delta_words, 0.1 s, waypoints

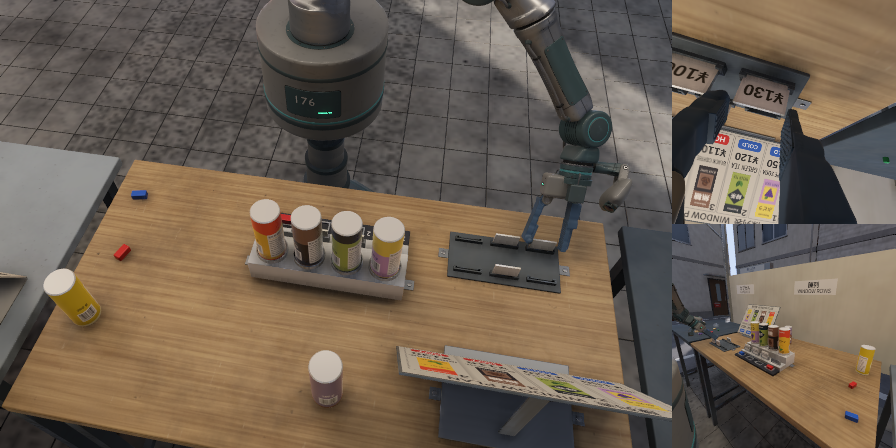R 471 964 634, -12 74 -66, 98 -1 -19, 59. Base. Camera 1017, -1 81 58, 100 1 0

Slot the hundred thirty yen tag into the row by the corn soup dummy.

R left 1 down 4 ccw 1 close 11 B500499500
